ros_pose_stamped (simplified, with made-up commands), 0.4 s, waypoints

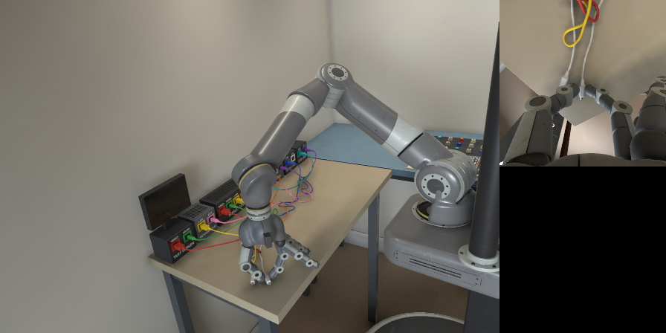R 370 387 24, 0 1 -100, -57 -82 -1, 8, tips 0 -18 176, 30 122 160, 0 13 179, -30 122 160. Base. Camera -143 940 653, 63 -67 -40, -76 -64 -13
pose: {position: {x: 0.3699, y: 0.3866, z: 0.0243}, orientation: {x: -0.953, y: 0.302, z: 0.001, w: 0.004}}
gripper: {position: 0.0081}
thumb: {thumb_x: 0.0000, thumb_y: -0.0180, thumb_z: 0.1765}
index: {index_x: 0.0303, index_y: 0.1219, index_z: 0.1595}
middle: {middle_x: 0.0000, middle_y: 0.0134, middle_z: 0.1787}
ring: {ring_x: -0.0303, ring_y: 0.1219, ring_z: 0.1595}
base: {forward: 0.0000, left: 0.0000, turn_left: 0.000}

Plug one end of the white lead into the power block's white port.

pose: {position: {x: 0.3697, y: 0.3857, z: 0.0221}, orientation: {x: -0.953, y: 0.302, z: 0.001, w: -0.001}}
gripper: {position: 0.0000}
thumb: {thumb_x: 0.0000, thumb_y: 0.0072, thumb_z: 0.1627}
index: {index_x: 0.0303, index_y: 0.1109, index_z: 0.1673}
middle: {middle_x: 0.0000, middle_y: -0.0240, middle_z: 0.1556}
ring: {ring_x: -0.0303, ring_y: 0.1109, ring_z: 0.1673}
